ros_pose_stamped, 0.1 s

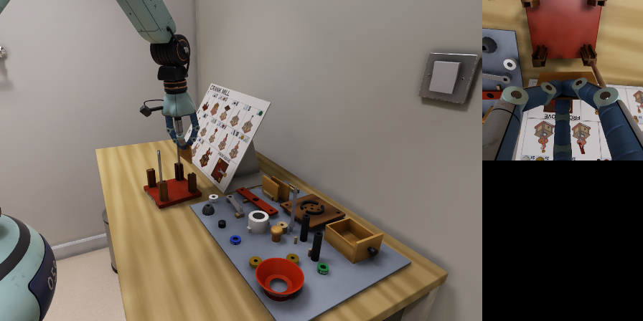R 428 266 151, 8 2 -100, 39 92 5, 1, tips 0 -7 146, 6 2 146, -11 6 147. Base. Camera 210 -494 428, 43 81 -39, 89 -46 3
pose: {position: {x: 0.4282, y: 0.2660, z: 0.1508}, orientation: {x: 0.198, y: 0.979, z: 0.016, w: 0.040}}
gripper: {position: 0.0012}
thumb: {thumb_x: 0.0000, thumb_y: -0.0073, thumb_z: 0.1458}
index: {index_x: 0.0056, index_y: 0.0021, index_z: 0.1456}
middle: {middle_x: -0.0109, middle_y: 0.0060, middle_z: 0.1467}
base: {forward: 0.0000, left: 0.0000, turn_left: 0.000}

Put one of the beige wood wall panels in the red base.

pose: {position: {x: 0.4282, y: 0.2661, z: 0.1358}, orientation: {x: 0.198, y: 0.979, z: 0.018, w: 0.040}}
gripper: {position: 0.0064}
thumb: {thumb_x: 0.0000, thumb_y: 0.0069, thumb_z: 0.1375}
index: {index_x: -0.0131, index_y: -0.0077, index_z: 0.1326}
middle: {middle_x: 0.0101, middle_y: -0.0062, middle_z: 0.1324}
base: {forward: -0.0001, left: 0.0000, turn_left: 0.000}
